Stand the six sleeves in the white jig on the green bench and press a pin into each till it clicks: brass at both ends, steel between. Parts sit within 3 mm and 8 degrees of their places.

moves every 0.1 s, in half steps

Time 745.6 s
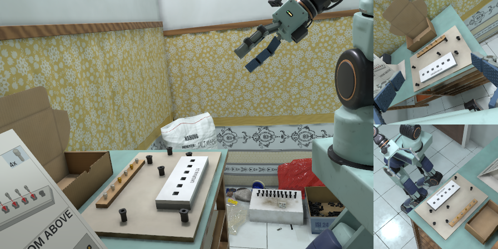C518 R535530454420560504532537587138e581444377

hold
B495501500
B482505500
B467510500
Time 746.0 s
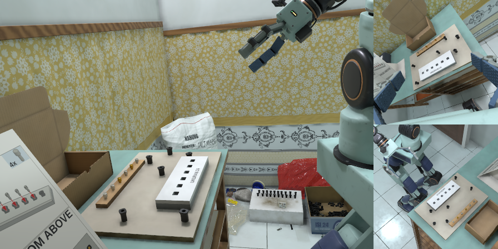C518 R539530453420560504532537587138e584444376

B457513500
B456513500
B462511500
B476507499
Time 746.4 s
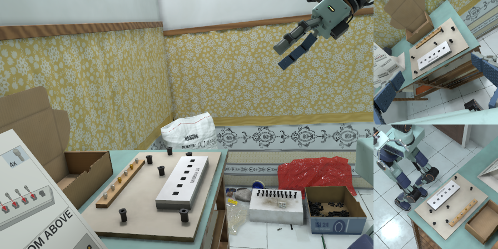C518 R558530448420559504532537587138e602444371

hold
hold
hold
hold
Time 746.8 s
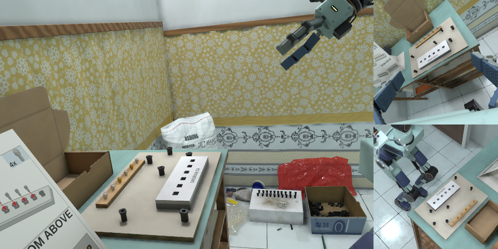C518 R558530448420559504532537587138e604444371

hold
hold
hold
Re490500501
hold
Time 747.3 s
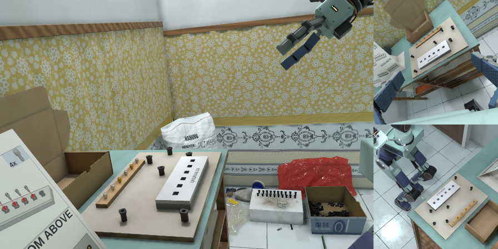C518 R558530448420560504532537587138e603444371

Re482500504
hold
R500500500e480500504
Re478500504
